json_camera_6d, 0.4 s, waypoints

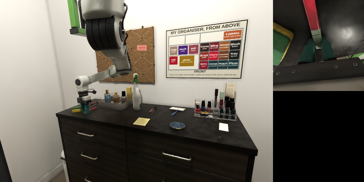R -370 152 1005, 5 98 21, 85 7 -52, 22. Base. Camera 361, -5 -98 -22
{"arm": {"position": [-0.370, 0.152, 1.005], "rotation": [0.520, -0.205, 0.829, 0.853, 0.071, -0.517], "gripper": 0.022}, "base": [0.000, 0.000, 0.000]}

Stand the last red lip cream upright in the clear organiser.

{"arm": {"position": [-0.370, 0.152, 1.004], "rotation": [0.520, -0.205, 0.829, 0.853, 0.072, -0.517], "gripper": 0.011}, "base": [0.000, 0.000, 0.000]}
